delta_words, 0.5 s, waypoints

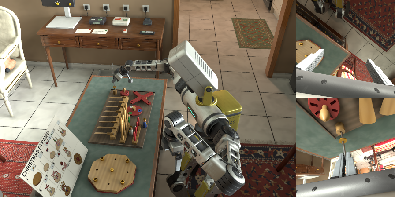R -268 1171 1781, -60 76 26, -40 0 -92, 5. L 85 947 843, 0 100 0, 32 0 -95, 110. Base. Camera 2097, -1 60 80, 100 2 0

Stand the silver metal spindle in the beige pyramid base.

R right 12 up 34 near 197 ccw 26 close 5 L right 0 B500500500
